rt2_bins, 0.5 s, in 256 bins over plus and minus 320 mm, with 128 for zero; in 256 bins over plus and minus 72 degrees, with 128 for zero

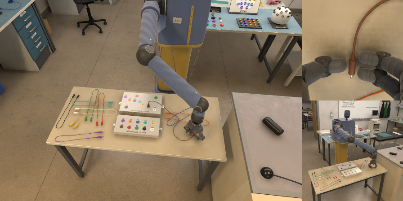R 865 65 9, -9 9 -99, -72 -69 0, 17, tips 0 -20 158, 15 19 160, -15 19 160. Base. Camera 1591 -227 1249, -64 -1 -77, -1 100 0

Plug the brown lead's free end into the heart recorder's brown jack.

0 128 128 126 128 128 128 237 128 130 128 128 126 128 128 126 128 128 128 128
